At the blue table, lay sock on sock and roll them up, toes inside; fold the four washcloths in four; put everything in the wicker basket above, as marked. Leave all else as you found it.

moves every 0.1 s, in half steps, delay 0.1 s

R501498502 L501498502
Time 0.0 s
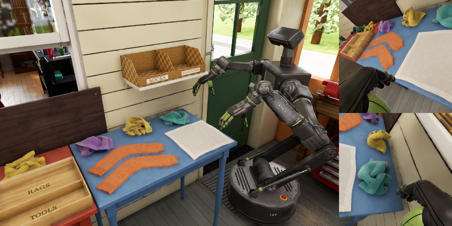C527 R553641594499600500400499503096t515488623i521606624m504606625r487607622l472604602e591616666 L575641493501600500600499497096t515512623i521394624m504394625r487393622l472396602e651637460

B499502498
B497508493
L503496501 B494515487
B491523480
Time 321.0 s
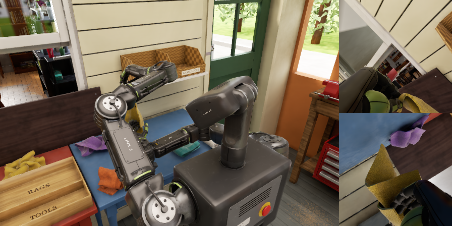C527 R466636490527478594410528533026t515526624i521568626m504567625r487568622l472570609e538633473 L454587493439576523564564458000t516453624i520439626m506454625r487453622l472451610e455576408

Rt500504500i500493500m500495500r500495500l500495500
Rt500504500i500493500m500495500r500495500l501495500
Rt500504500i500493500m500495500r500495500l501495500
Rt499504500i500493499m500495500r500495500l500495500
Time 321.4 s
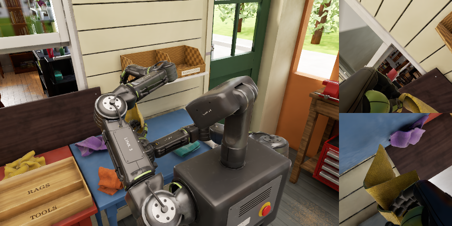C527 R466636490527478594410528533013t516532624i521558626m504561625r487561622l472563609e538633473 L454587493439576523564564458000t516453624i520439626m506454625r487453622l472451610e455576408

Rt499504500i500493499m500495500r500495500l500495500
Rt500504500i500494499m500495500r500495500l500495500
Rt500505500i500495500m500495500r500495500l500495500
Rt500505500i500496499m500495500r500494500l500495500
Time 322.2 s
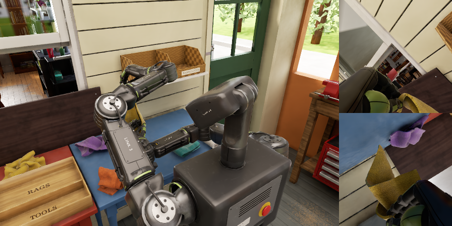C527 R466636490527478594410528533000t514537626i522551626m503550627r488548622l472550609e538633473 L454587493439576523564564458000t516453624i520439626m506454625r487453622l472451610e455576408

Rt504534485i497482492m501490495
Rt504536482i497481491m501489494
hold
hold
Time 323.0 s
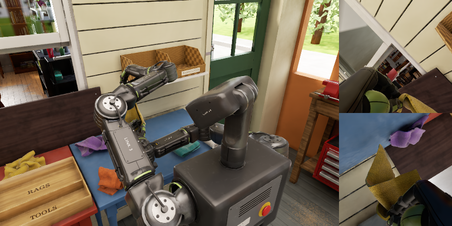C527 R466636490527478594410528533000t515541625i521550625m505550626r488547622l472549609e538633473 L454587493439576523564564458000t516453624i520439626m506454625r487453622l472451610e455576408

hold
hold
hold
hold
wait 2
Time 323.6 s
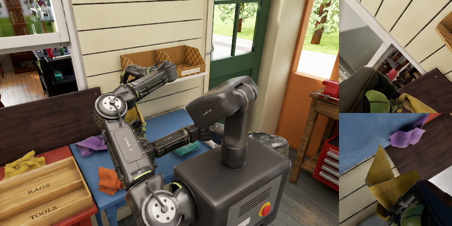C527 R466636490527478594410528533000t515541625i521550625m505550626r488547622l472549609e537633473 L454587493439576523564564458000t516453624i520439626m506454625r487453622l472451610e455576408

hold
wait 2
Re499486503
Re495466503
R502496499e492450503
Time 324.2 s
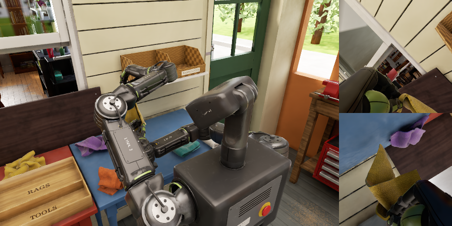C527 R466636490527478594410528533000t515541625i521550625m505550626r488547622l472549609e537632473 L454587493439576523564564458000t516453624i520439626m506454625r487453622l472451610e455576408

Re490450499
R503496501498502501500e494462499
R504496500497502502500e497478499 L502496499500502500500
R506496494496502505500 L502498499498504501500
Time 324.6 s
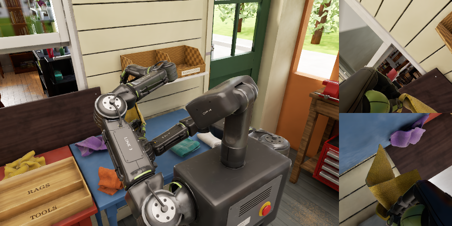C527 R466635490528478594410528533000t515541625i521550625m505550626r488547622l472549609e536622473 L454587493439576524564564458000t516453624i520439626m506454625r487453622l472451610e455576408

R506494491494502506500 L502498499497508499500
R507490488490502506500 L503494501497510499500
R509490487488504508500 L501496502496512500500
R512488485488504510500 L501496502496516500500
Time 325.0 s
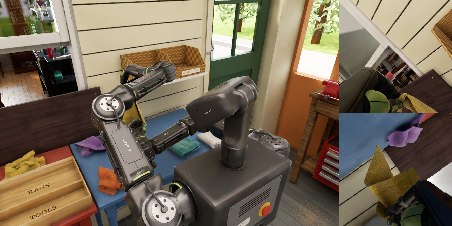C527 R468635488531486594409525533000t515541625i521550625m505550626r488547622l472549609e536621473 L454587493441577526561563451000t516453624i520439626m506454625r487453622l472451610e453576407

R513486482484504512500 L501496502494520499500
R513484480483506514500 L499496503492522498500
R513482480481508515500e493480497 L500496504490524499500
R515480479479508516500e496440498 L500496504491526501500e486506492
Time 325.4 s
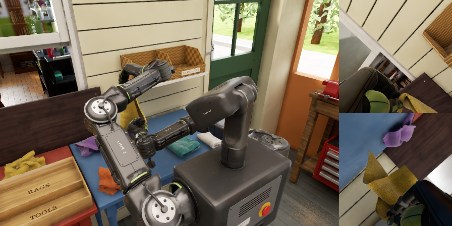C527 R470633484534500594408521534000t515541625i521550625m505550626r488547622l472549609e536621473 L454586494446579530554560440000t516453624i520439626m506454625r487453622l472451610e449577404

R517476478479508518500e500422496 L500496504493526500500
R518476479477510520500e505430497 L500496504492528498500
R516478480477510520500e504448495 L500498507490528499500
R514478481479508518500e508460497 L501500509491528501500
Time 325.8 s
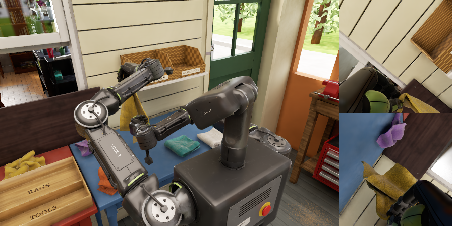C527 R473629480539520590408515536000t515541625i521550625m505550626r488547622l472549609e536607472 L454586496453581535540555427000t516453624i520439626m506454625r487453622l472451610e444578400

R514476481481506522500e512464500 L503498508493528504500
R516474480483506522500e511466498 L502500506493528507500
R516474480483508522500t504532484e514468500 L503504508493530507500
R516474480483508522500e515472502 L501506509493530507500
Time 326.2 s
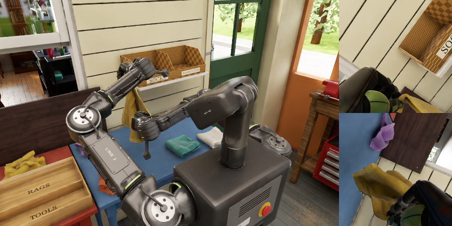C527 R476625475538539584408506539000t515542625i521550625m505550626r488547622l472549609e538599472 L454587498458582539521551417000t516453624i520439626m506454625r487453622l472451610e439580397

R514474481483506522500e515474502 L500506507493528507500
R514474484483506522500e517472501 L500506507494528506500
R514474484483508522500e519470500 L503510508494528506500
R512472485483508522500e521468499 L501510509493528507500
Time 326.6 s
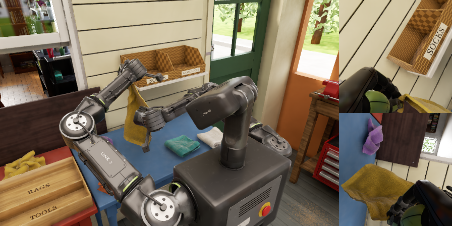C527 R478620472534555576410495544000t515542625i521550625m505550626r488548622l472549609e541593472 L454589500463582543500547412000t516453624i520439626m506454625r487453622l472451610e435583395

R511472488483506522500e523468499 L501508509493528507500
R512472490483506522500e525472503 L501510509495528508500
R511472491485506521500e527470502 L501510509497530507500
R507472493486504523500e529470501 L502510506497530507500
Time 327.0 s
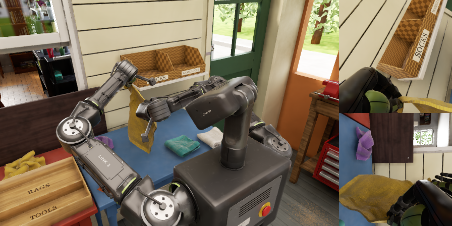C527 R480615469527569567414487549000t515542625i521550625m505550626r488547622l472549609e546586472 L454592503468582547478542412000t516453624i520439626m506454625r487453622l472451610e433587394

R507474493488502522500e532472501 L502512506498528508500
R508474495488502522500e533472500 L502512506501528509500
R508474495487504520500e534470497 L502512506501530509500
R508472495487504520500e534472497 L499514506500530507500
